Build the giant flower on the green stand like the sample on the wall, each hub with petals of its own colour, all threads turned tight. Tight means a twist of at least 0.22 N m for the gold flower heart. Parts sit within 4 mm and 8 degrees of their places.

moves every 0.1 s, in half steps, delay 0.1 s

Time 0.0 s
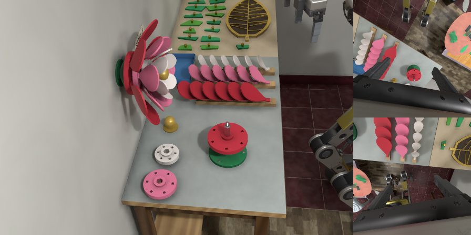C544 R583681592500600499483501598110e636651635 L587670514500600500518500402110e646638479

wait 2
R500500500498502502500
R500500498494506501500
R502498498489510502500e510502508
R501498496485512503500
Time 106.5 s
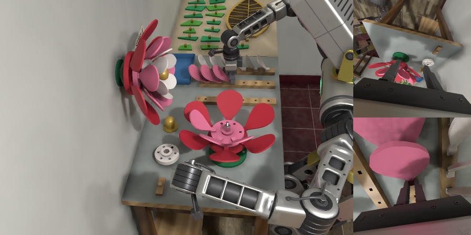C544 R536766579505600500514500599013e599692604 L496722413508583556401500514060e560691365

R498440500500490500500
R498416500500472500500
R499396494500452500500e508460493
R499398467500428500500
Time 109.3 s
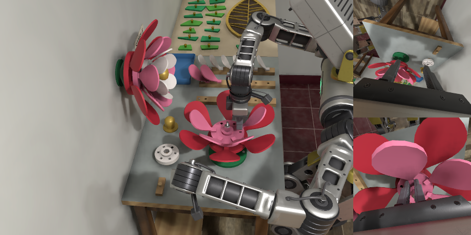C544 R533738480499600500487500401012e557683548 L496722413508583556401500514060e560691365

hold
hold
R500502500498500498500
R498506500499500496500
R498510500499500496500
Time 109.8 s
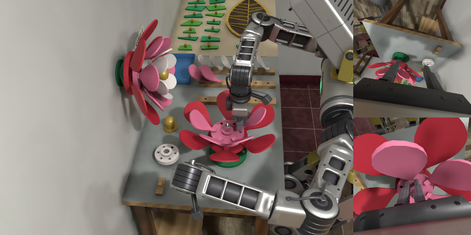C544 R533738479500600500487500401012e556684548 L496722413508583556401500514060e560691365

R500512500
R500512500
R500512500
R500512500
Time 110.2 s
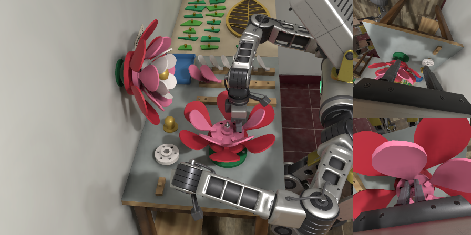C544 R533741479501600500487500401012e556685548 L496722413508583556401500514060e560691365

R500512500
R500510500
R500510500
R500510500
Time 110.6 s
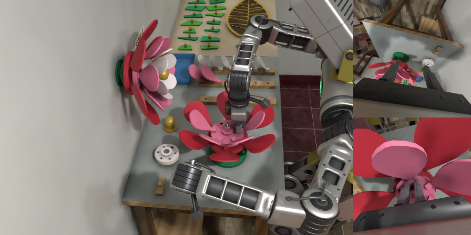C544 R533743479501600500487500401012e556687549 L496722413508583556401500514060e560691365

hold
hold
hold
R500500500500500500510
R500500500500500500507
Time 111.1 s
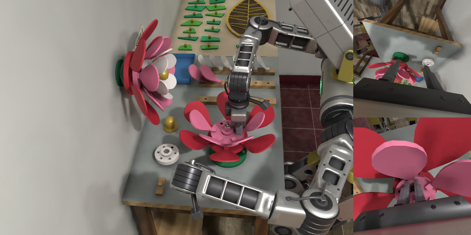C544 R533744479501600500487500401012e556687549 L496722413508583556401500514060e560691365

hold
hold
R500492500
R500472500
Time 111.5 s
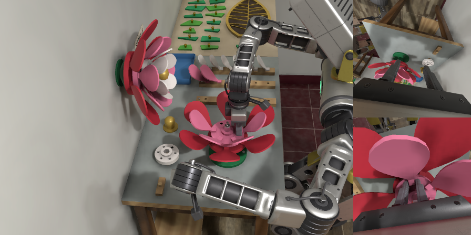C544 R533744479501600500487500401019e556687549 L496722413508583556401500514060e560691365

R500446500500508500500
R500420500500526500500e513452497
R500412508500546502500e518444502
R497426524500562502500e521452515
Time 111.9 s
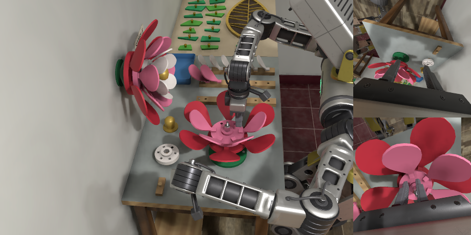C544 R533729480500600499470499405019e558678548 L496722413508583556401500514060e560691365

R495452550500576500500e523466538
R491478580502588500500e528476561
R490498602502594500511e532486579
R490514614502596500500e539496586
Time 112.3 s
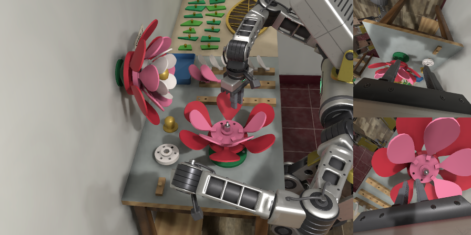C544 R531723496499600500420499441031e564673561 L496722413508583556401500514060e560691365

R488520620502596500500e543500585
R490524623502598498500e546504580
R490524623502598498500e548506572
R490524621502596498500e548508564
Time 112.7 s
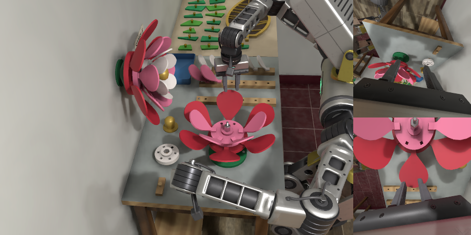C544 R529727522500600501400500509030e574673578 L496722413508583556401500514060e560691365

R490522621502596498500e547510557
R490524623502596498500e544512551
R490524623502596498500e541516546
R488524620502596498500e539516539
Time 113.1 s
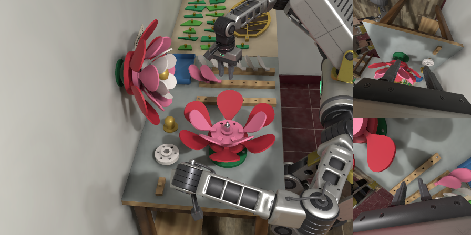C544 R526732548502600502431500572030e584676590 L496722413508583556401500514060e560691365

R491528619503596497500e534516532
R491532617503594497500e527518526
R491544607500584498500e520524523
R491562588500570500500e512530519
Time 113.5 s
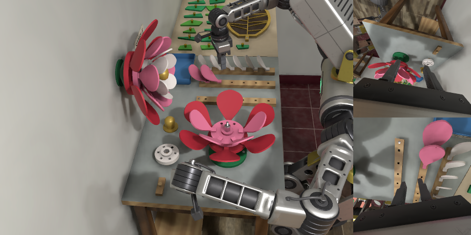C544 R524739572505600500492501600030e590680596 L496722413508583556401500514060e560691365

R495580560502548500500e501532513
R498592528502522500500
R498588508502506500500
R500568500
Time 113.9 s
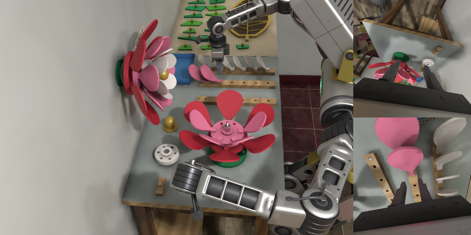C544 R523758581505600499515500599030e589688598 L496722413508583556401500514060e560691365

R500542498
R502520498
hold
hold
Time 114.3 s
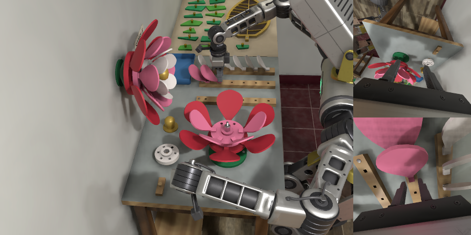C544 R523764580504600500515500599030e589691598 L496722413508583556401500514060e560691365

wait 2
R500510498
R500520498
R502522498
R502518498
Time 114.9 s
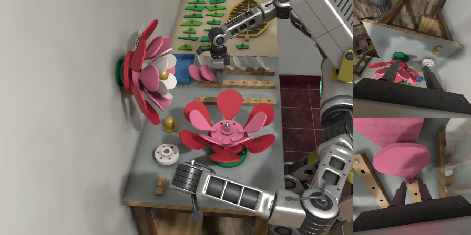C544 R523767580504600500514500599030e588692598 L496722413508583556401500514060e560691365

R500512500
R500506500500500500479
hold
hold
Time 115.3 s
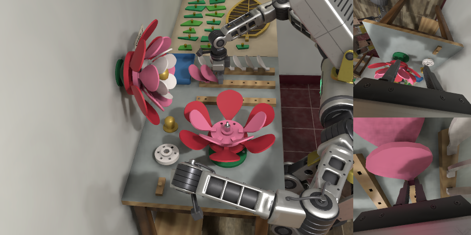C544 R523768580504600500514500599015e588693598 L496722413508583556401500514060e560691365

R500500500
R500498500500500500495
R500484500500500500504
R498466500e502482498
R498450500e503472497
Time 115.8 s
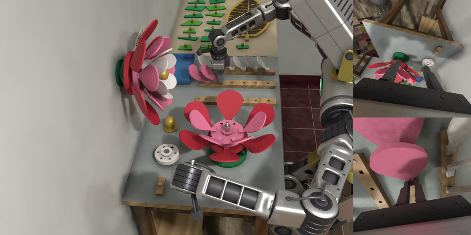C544 R523765580504600500514500599013e589691598 L496722413508583556401500514060e560691365

R498440500498502500500
R498422500498508498500
R497402495500516500500
R497398467502524500500
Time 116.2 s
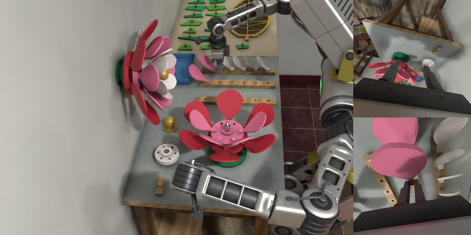C544 R523748580504600499520500598012e590684598 L496722413508583556401500514060e560691365

R497410436500530500500e492452478
R494432405500534500500e480454469
R494452386500538500500e472458461
R494468376500538500500
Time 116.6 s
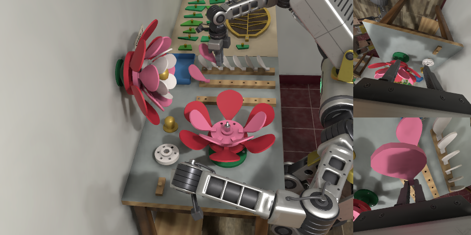C544 R522733561503600499544500590012e587675591 L496722413508583556401500514060e560691365

R493476372500538502500
R491478371500538502500
R493478372500538502500e458466431
R493478372500538502500e460464422
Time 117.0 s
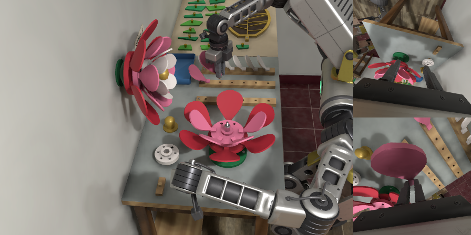C544 R521728534502600498567500574012e578668579 L496722413508583556401500514060e560691365

R493476374502536500500e461468416
R493478374500536500500e462474410
R493480374500538502500
R493490380500536502500
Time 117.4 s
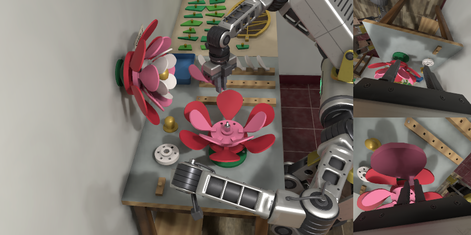C544 R520723506501600499585500553012e570662559 L496722413508583556401500514060e560691365

R495506392500532502500
R497536430500520500500
R499560467500510500500e484516472
R498564491
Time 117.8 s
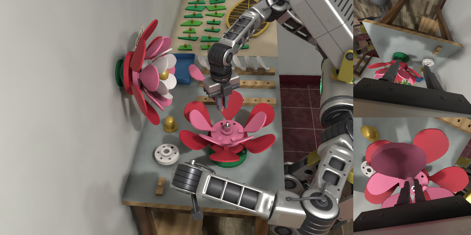C544 R519730490501600499592499539012e565664546 L496722413508583556401500514060e560691365

R498552500
R500532502
R500514502
R500504500
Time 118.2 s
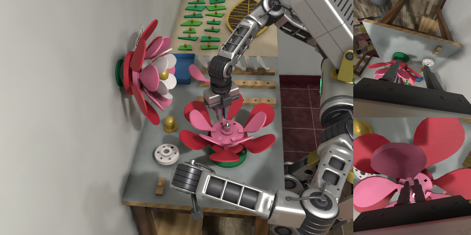C544 R519737490501600499592500539012e563667546 L496722413508583556401500514060e560691365

R500502500
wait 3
R500502500
R500506500
R500510500
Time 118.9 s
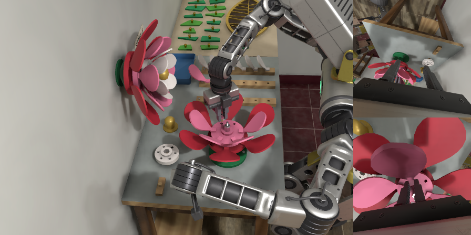C544 R519738490501600499592500539012e563667546 L496722413508583556401500514060e560691365

R500512500
R500510500
R500510500498500502500
R500510500
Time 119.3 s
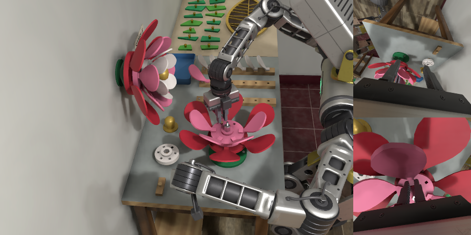C544 R519740490500600499592500539012e562668547 L496722413508583556401500514060e560691365

R500510502500500500500
R500510500
R500510500
R500510500
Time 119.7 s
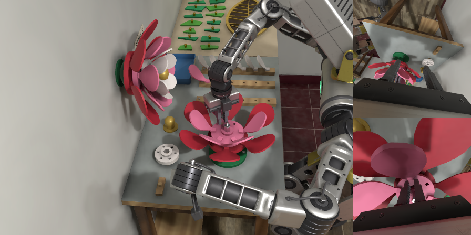C544 R519742490500600498592500539012e562669547 L496722413508583556401500514060e560691365

R500510500
R500508500
hold
hold
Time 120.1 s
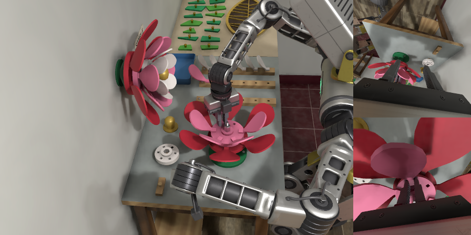C544 R519744490500600498592501539012e561670547 L496722413508583556401500514060e560691365

hold
R500500500500500500510
R500500500500500500507
hold
hold
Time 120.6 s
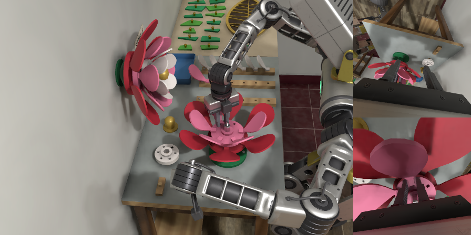C544 R519744490500600498592501539019e561670547 L496722413508583556401500514060e560691365

R500488500
R500468500
R500440500500498500500e515472497
R500412500500492500500e519464496
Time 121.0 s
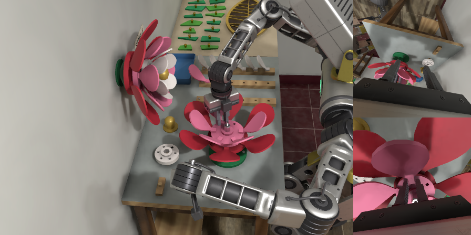C544 R519740490500600498592500539019e563667547 L496722413508583556401500514060e560691365

R499396506500486500500e522466503
R500398520498480500500e520472511
R497426553498472500500e519482535
R492466592500464498500e517500563
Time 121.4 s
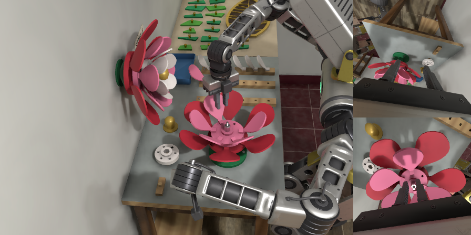C544 R519719493500600498587501550019e568661550 L496722413508583556401500514060e560691365

R489502618500462498511e517516581
R487526626498464498500e520526586
R489536627500464500500
R491538627500464500500
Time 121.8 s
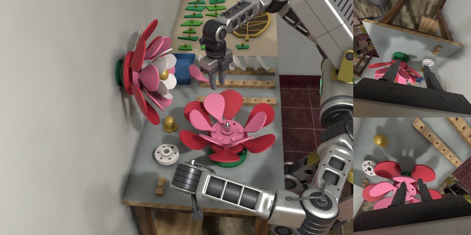C544 R516720518502600497570501571030e572666568 L496722413508583556401500514060e560691365

R489538625500464498500
R489538625500464498500e522534558
R489538625500464500500e524530550
R489536627500464500500e523532544
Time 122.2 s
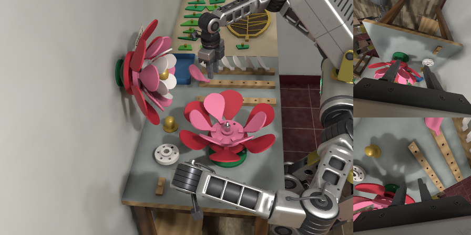C544 R514728545503600498549500587030e577674582 L496722413508583556401500514060e560691365

R489540625500464498500e517536536
R490544623502466498500e512534529
R491556609502468500500
R491570590500474500500
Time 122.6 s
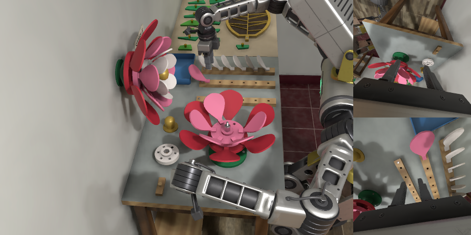C544 R511737572504600499525500597030e580682589 L496722413508583556401500514060e560691365

R495586560500482500500
R498598528
R501590506502498500500
R500568500e492522498
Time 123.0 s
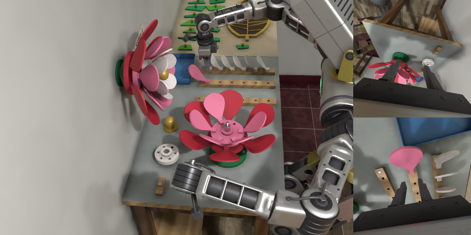C544 R510756582505600499515501599030e579692591 L496722413508583556401500514060e560691365

R500542498
R500518498
hold
hold
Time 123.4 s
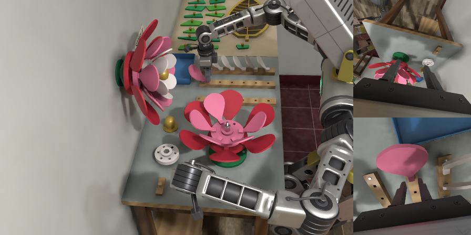C544 R510764582505600499515500599030e578693591 L496722413508583556401500514060e560691365

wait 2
R498510498
R498520498
R500522498
R502518500
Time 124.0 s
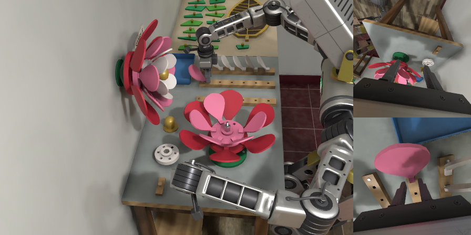C544 R510766582505600499515500599030e578695591 L496722413508583556401500514060e560691365

R500512500
R500506500500498500479
hold
hold
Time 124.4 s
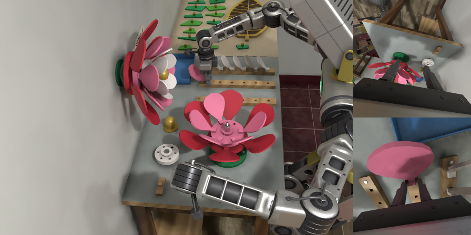C544 R510768582505600499514500599015e578696591 L496722413508583556401500514060e560691365

hold
R500498500500500500495 L500502502
R500484500500500500504 L492508517502500500500
R498466500 L481518539504500499500
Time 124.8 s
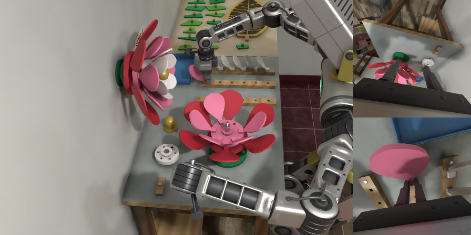C544 R510768582505600499514500599014e578695591 L496723413508582556401500514060e560691365

R498452500500498500500 L469532567509500498500
R498446502500490500500 L458544589513500499500
R498438502498466500500 L452550600515500499500
R499430496498442500500e505466495 L451550604515500499500
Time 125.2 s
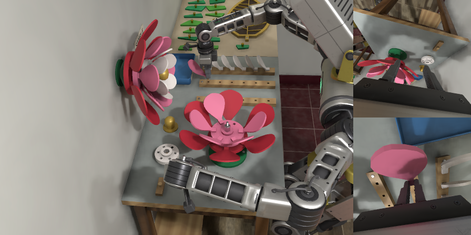C544 R510757582505600500508500600013e579691591 L488730429509578562401500514060e550689373

R504432480500422500500 L451550606515500499500
R506438460500410502500 L451550606515500499500
R510450443500404502500 L449550604515498499500
R513458431500402500500e503478495 L451550602515498499500
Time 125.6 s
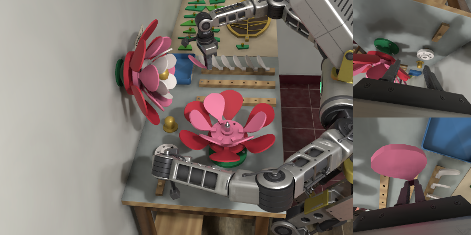C544 R511743576503600502450500587012e580685590 L478741451510571569401500515060e536693387

R515466423500402500500e498480491 L455548597513500499500
R515468419498402500500e496482489 L458544591510500500500
R516472417498402500500e492488488 L468538573506498499500
R517470414498402500500e487486483 L478534553504498501500
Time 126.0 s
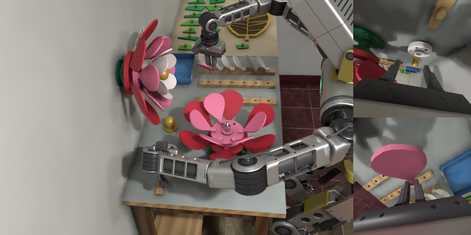C544 R514736560501600504405500531012e579681588 L469751471511565575401500515060e527701404

R517472414498402500500e484488480 L488530534
R517472414498402500500e482490478 L499528524
R517472414498402500500e479490473 L501520515
R517472414498402500500e478490471 L500512508
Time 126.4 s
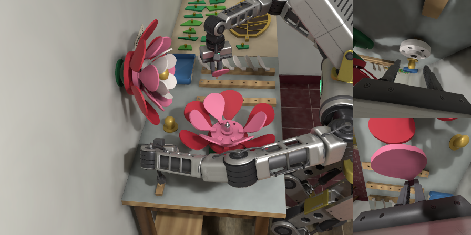C544 R518730541499600503408500460012e576678583 L467757478511565576401500514060e525704409

R515472413498402500500e475490466 L499506504
R517472414498402500500e473492463 L502504502
R517472414498402500500e472494459
R516472416500402500500e471496455
